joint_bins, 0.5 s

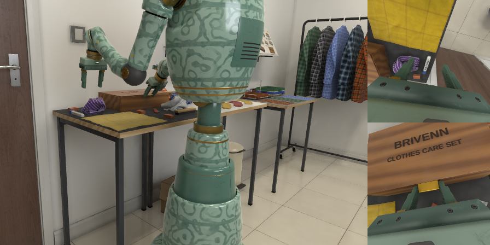R joints 28 21 -52 94 24 -80 -103, 516 -122 884, 64 1 -77, 2 -100 0, 50. L joints 21 4 1 105 63 -146 59, 465 263 960, 20 0 -98, -1 100 0, 70. Torso joints 435. Base. Camera -699 949 1094, 65 -73 -22, -74 -67 4

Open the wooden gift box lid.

128 130 129 133 128 126 129 106 128 128 128 128 128 128 128 162 128 128 128 128
